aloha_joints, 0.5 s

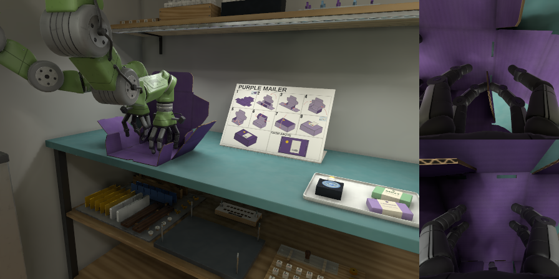R joints -15 -4 38 61 40 -119 -128, 486 -88 17, 0 0 -100, -100 -6 0, 80, tips 19 -48 147, 18 48 147, -18 47 147, -18 -49 147. L joints -22 -6 47 59 35 -120 -25, 492 58 50, 7 7 -99, -7 100 7, 63, tips 19 41 146, 18 -38 146, -18 -7 144, -18 7 144. Torso joints 831. Base. Camera -308 -733 320, 84 47 -25, 50 -87 3
[-0.382, -0.112, 0.820, 1.025, 0.616, -2.091, -0.428, 0.50, 0.019, 0.041, 0.146, 0.018, -0.038, 0.146, -0.018, -0.007, 0.144, -0.018, 0.007, 0.144, -0.262, -0.064, 0.671, 1.071, 0.702, -2.071, -2.238, 0.63, 0.019, -0.048, 0.147, 0.018, 0.048, 0.147, -0.018, 0.047, 0.147, -0.018, -0.049, 0.147, 0.831, 0.000, 0.000, 0.000]

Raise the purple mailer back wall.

[-0.381, -0.086, 0.747, 1.071, 0.622, -2.098, -0.427, 0.50, 0.019, 0.041, 0.146, 0.018, -0.037, 0.146, -0.018, 0.009, 0.136, -0.018, -0.009, 0.136, -0.274, -0.281, 0.880, 1.276, 0.859, -2.332, -1.728, 0.63, 0.019, -0.048, 0.147, 0.018, 0.047, 0.146, -0.018, 0.048, 0.146, -0.018, -0.049, 0.147, 0.833, 0.000, 0.000, 0.000]
